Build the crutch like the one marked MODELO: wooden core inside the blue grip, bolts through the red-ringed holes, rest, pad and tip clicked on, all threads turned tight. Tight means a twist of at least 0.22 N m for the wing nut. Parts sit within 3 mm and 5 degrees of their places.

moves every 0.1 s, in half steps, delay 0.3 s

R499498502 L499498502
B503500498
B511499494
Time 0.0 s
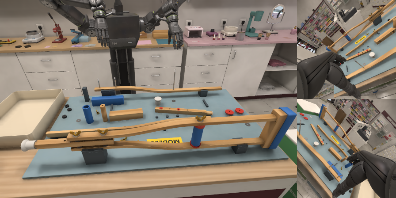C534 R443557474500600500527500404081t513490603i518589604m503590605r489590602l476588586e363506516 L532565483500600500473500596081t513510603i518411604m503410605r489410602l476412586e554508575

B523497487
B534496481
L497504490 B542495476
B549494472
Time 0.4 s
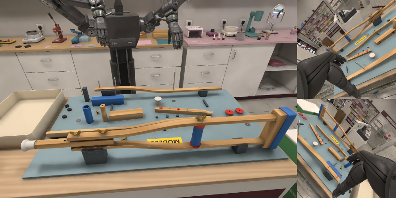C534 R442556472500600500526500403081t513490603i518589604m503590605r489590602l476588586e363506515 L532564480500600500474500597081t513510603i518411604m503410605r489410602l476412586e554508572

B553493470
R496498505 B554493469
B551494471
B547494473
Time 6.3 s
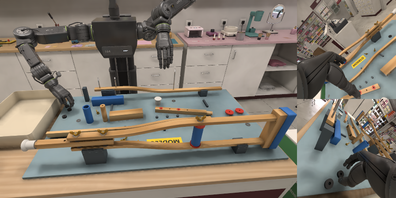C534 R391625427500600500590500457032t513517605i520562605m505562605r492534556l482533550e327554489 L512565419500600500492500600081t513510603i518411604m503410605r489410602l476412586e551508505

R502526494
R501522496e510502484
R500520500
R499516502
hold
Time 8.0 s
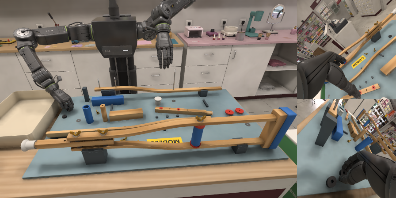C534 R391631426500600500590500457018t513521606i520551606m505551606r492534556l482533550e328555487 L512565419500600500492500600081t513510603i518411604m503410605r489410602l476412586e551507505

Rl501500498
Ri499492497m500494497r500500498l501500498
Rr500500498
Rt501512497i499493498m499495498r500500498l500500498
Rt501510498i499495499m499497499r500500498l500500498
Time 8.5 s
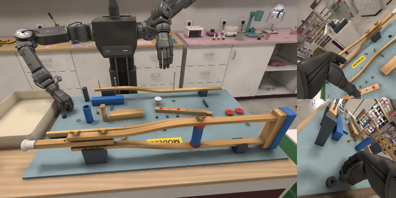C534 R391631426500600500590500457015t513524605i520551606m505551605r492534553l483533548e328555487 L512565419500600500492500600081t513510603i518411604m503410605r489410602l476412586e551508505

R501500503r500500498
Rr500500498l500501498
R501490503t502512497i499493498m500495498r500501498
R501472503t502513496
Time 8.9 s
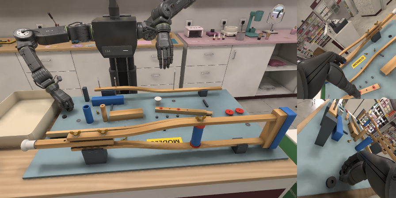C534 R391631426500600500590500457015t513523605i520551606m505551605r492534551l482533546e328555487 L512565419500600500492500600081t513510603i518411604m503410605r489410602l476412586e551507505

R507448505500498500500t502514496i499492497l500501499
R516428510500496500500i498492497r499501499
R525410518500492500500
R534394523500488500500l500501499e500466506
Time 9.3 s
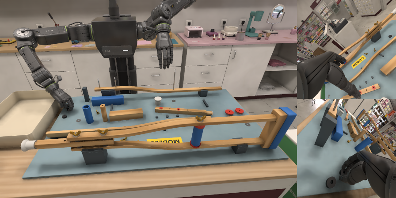C534 R392630426500600500590500457015t513524605i520551606m505551605r492534548l482534544e328555487 L512565419500600500492500600081t513510603i518411604m503410605r489410602l476412586e551508505

R539382527500484500500
R543376528500484500500t501513496r500501499
R552384534502480501500
R567400544502474501500
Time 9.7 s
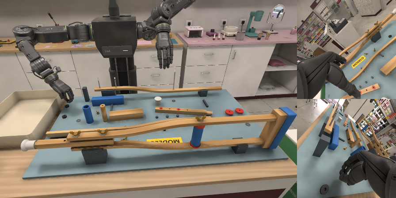C534 R395616428500600500592500460014t513524605i520551606m505551605r491535548l482535543e327551490 L512565419500600500492500600081t513510603i518411604m503410605r489410602l476412586e551508505

R586428555502466501500
R602460565500460500500e536466454
R607484569501458498500e546468444
R603496567501460498500
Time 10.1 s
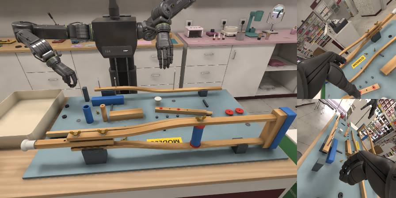C534 R403596433500600500596500471014t513524605i520551606m505551605r491536547l482535542e328545489 L512565419500600500492500600081t513510603i518411604m503410605r489410602l476412586e551508505

R589500560501466498500
R570502549501472498500
R546502532501482498500
R524500517
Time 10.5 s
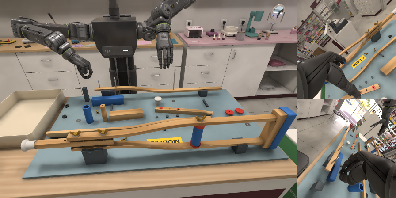C534 R421591444499600500600501494014t513524605i520551606m505551605r491536547l482535542e334539481 L513565419500600500492500600081t513510603i518411604m503410605r489410602l476412586e551508505

hold
hold
hold
hold
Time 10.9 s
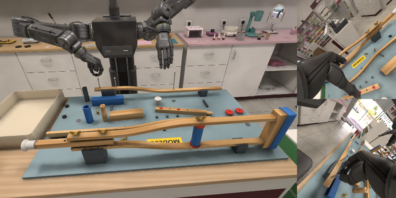C534 R430592450500600500600500507014t513524605i520551606m505551605r491536547l482535542e340538475 L513565419500600500492500600081t513510603i518411604m503410605r489410602l476412586e551508505

hold
R499508502503500499500t500513497
R499516502506500496500
R499520502
R499516502503500497500
R501514503
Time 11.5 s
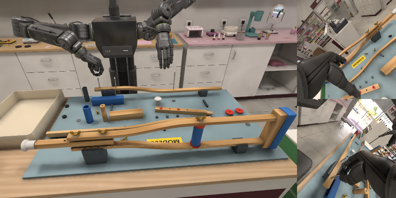C534 R431592450500600500600500507014t513524605i520551606m505551605r491536547l482535542e340538475 L513565419500600500492500600081t513510603i518411604m503410605r489410602l476412586e551508505

R501514503
R501522503
R499534502e505508493
R499552502e505512491
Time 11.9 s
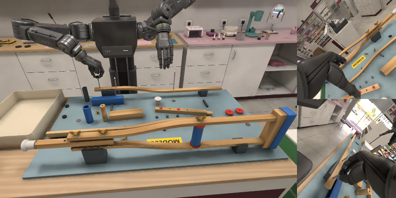C534 R431595450502600503600498507015t513524605i520551606m505551605r491536547l482535542e340540474 L513565419500600500492500600081t513510603i518411604m503410605r489410602l476412586e551508505

R499564502
R499560504
R499548504
R499534504500500500500
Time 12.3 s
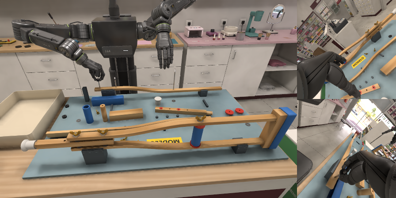C534 R431600450502600503600498507015t513524605i520551606m505551605r491536547l482535542e340542473 L513565419500600500492500600081t513510603i518411604m503410605r489410602l476412586e551508505

R499522502
R499512502
hold
hold
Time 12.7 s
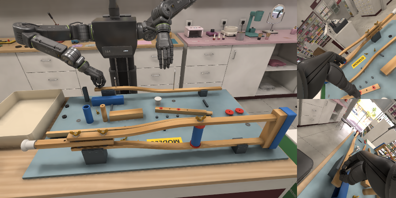C534 R431610450502600503600498507015t513524605i520551606m505551605r491536547l482535542e341545472 L513565419500600500492500600081t513510603i518411604m503410605r489410602l476412586e551508506

Rt501510498i499493498m500496499
Rt500503499i500498499m500499499
Rt500499500i500501500m500501500
Rt500499500i500501500m500501500
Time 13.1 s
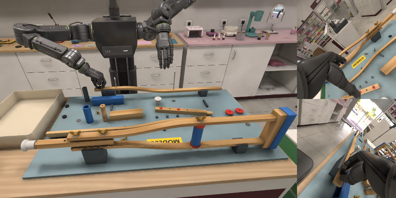C534 R431611450502600503600498507015t513524605i520551606m505551605r491536547l482535542e341546472 L513565419500600500492500600081t513510603i518411604m503410605r489410602l476412586e551508505

R499502502t500498500i500502500m500502500
Rt500497500i500502500m500502500
Rt500494500i499507500m500506500r500499501l500499501
Rt500492500i500507500m500506500r500498503l501498502
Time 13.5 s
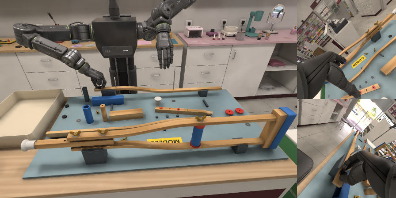C534 R431611450502600503600498507017t513523605i520553606m505552605r491536547l482535542e341546472 L513565419500600500492500600081t513510603i518411604m503410605r489410602l476412586e551508505

Rm500505500r500499505l500499503
Rt500493500r500499504l501498504
R499500502l500499505
R499494502r500500502
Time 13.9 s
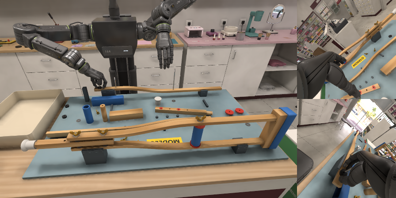C534 R431611450502600503600498507027t513519604i520559606m505558605r491534549l482534544e341546472 L513565419500600500492500600081t513510603i518411604m503410605r489410602l476412586e551508505

R499484502r500500502
R499468502t499500500
R499452502t500504500r500500502l501500501
R499432502e497474509
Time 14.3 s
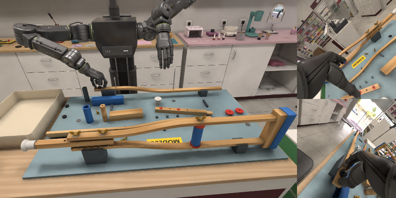C534 R431611450502600503600498507033t513515604i520560606m505560605r492534553l482533549e341546472 L513565419500600500492500600081t513510603i518411604m503410605r489410602l476412586e551508505

R499422504e495464513
R501424504r500500501e498468510
R501438504t500501500e499478508 L499500502
R501462503
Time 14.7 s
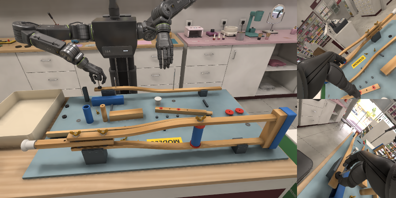C534 R431602450502600503600498507030t513517604i520560606m505560605r492534555l482533550e340544473 L513565419500600500492500600081t513510603i518411604m503410605r489410602l476412586e551508506

R499482502
hold
R499498502
hold
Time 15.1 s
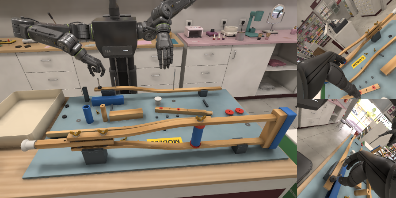C534 R431593450502600503600498507029t513518604i520560606m505560605r492534555l482533550e340539475 L513565419500600500492500600081t513510603i518411604m503410605r489410602l476412586e551508505

hold
R485500488500508500500t500499500i500501500m500502500
R470500472500516500500
R449498452499528502500
R435498438499538502500
R422498427499544504500e468506535
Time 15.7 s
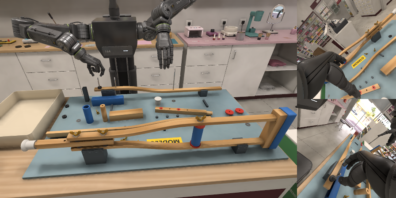C534 R430592449502600503600498505030t513518604i520561606m505561605r492534555l482533550e340539475 L513565419500600500492500600081t513510603i518411604m503410605r489410602l476412586e551508505

R418500421497548503500e473504533
R415504418497548503500e476504530
R417512419497548503500e481508523
R420536422497546503500e486514514
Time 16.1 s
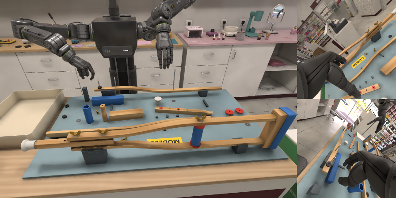C534 R419592438502600503599499484032t513517604i520561606m505562605r492534555l482533550e335541480 L512565419500600500492500600081t513510603i518411604m503410605r489410602l476412586e551508505

R426566428499544504500e492520505
R435596440499538502500e497528497
R446612449497532501500e505530485
R456616458497526501500
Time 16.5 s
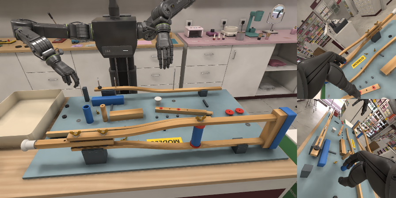C534 R405596424501600501590499457032t513517604i520561606m505562605r492534555l482533550e331542485 L512565419500600500492500600081t513510603i518411604m503410605r489410602l476412586e551507505

R462610465497522503500
R470590472497518501500
R476568478497514501500e507534486
R487540489e506524489
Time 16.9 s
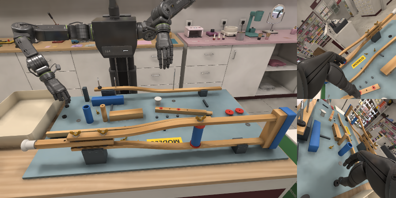C534 R395614415501600501581500441032t513517604i520561606m505562605r492534555l482533550e331547483 L512565419500600500492500600081t513510603i518411604m503410605r489410602l476412586e551508505

Re501518496
R500504500
hold
hold
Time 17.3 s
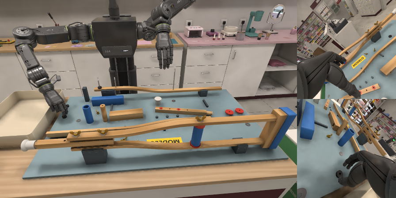C534 R391625412501600500576500435032t513517604i520561606m505562605r492534555l482533550e332552481 L512565419500600500492500600081t513510603i518411604m503410605r489410602l476412586e551508505

hold
R501508503
R501518503
R501524503
R501522503499500502500
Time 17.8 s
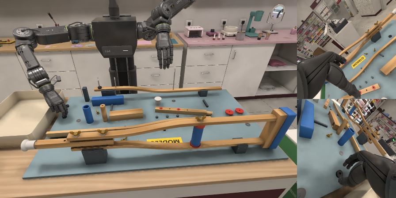C534 R391626411500600500576500435032t513517604i520561606m505562605r492534555l482533550e332553481 L512565419500600500492500600081t513510603i518411604m503410605r489410602l476412586e551507505

R501518503
R501516503
R501510503
hold
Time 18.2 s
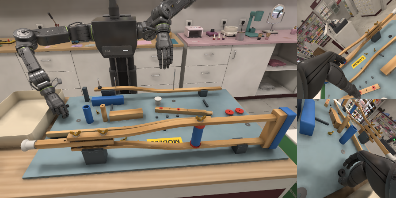C534 R391629411500600500576500435032t513517604i520561606m505562605r492534555l482533550e333554480 L512565419500600500492500600081t513510603i518411604m503410605r489410602l476412586e551507505

hold
Rt500503500i500496500m500497500
Rt500508500i500490500m500492500
Rt500511500i500493500m500489500
Rt500504500i499492499m500495500
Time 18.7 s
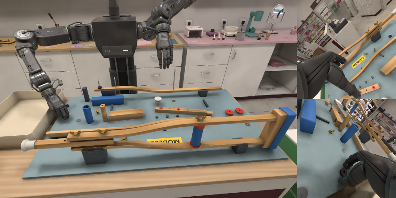C534 R391631411500600500576500435032t513517604i520561606m505562605r492534555l482533550e333555480 L512565419500600500492500600081t513510603i518411604m503410605r489410602l476412586e551507505

Rt500503500i499494499m500495500
Rt500502499i499495499m500498499
Rt501508497i499495498m500497498r500500498l500500499
Rt501513496i499494498m500496497l500500498
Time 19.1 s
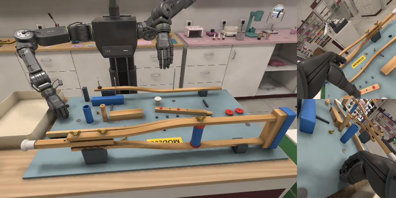C534 R391631411500600500576500435017t513524605i520555606m505553606r492534555l482533550e333555480 L513565419500600500492500600081t513510603i518411604m503410605r489410602l476412586e551507505

R499500502t501511497i499495498m500497498r500500497
Rt500507498i499495499m500497499l501500498
Rr500500498l501500498
Rr500500498
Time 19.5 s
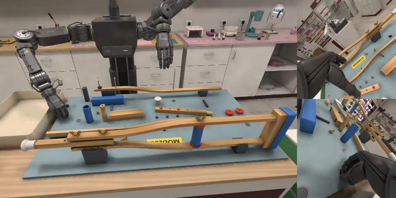C534 R391631411500600500576500435015t513526604i520553605m505552605r492534554l482533549e333555480 L512565419500600500492500600081t513510603i518411604m503410605r489410602l476412586e551507505

Rr500500498l500500498
hold
Rt501509498r500500498l500500498
R501490503t501510497i499494498m500496498r500500498l500501498
R501472503500502500500t501511497r500501498
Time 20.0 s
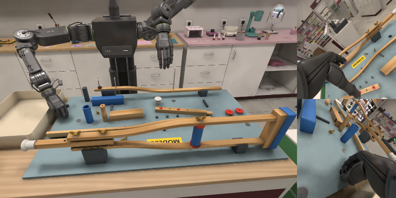C534 R391631411500600500576500435015t513525604i520553606m505552605r492534551l483533546e333555480 L512565419500600500492500600081t513510603i518411604m503410605r489410602l476412586e551507505

R508448507500504500500t501509498m500496499
R520430516500508500500t501507498i500496499m500497499l500501499e494466511
R535416526500512500500r500501499
R550402533500516500500t501508498
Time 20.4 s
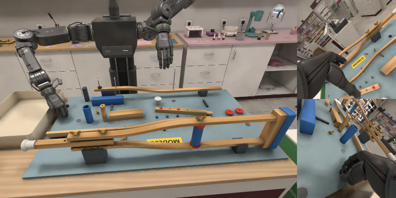C534 R391629411500600500576500435015t513526604i520553605m505552604r492534548l482534544e333555480 L512565419500600500492500600081t513510603i518411604m503410605r489410602l476412586e551507505

R558392540500520500500t501509498i499495499l500501500
R560388541500522500500t501510497i499494498m500496498r499501499
R565392545500524500500t501511497e511450500
R573400550500528500500i498493498m500495499
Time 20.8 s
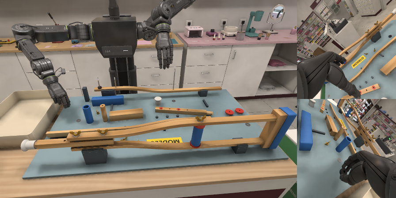C534 R397614415500600500571500429015t513526604i521553606m505552605r492535547l482534543e332549482 L512565419500600500492500600081t513510603i518411604m503410605r489410602l476412586e551508505

R587420559500532500500
R599446568501536498500
R607472573501538498500
R611488575501540498500e592448429
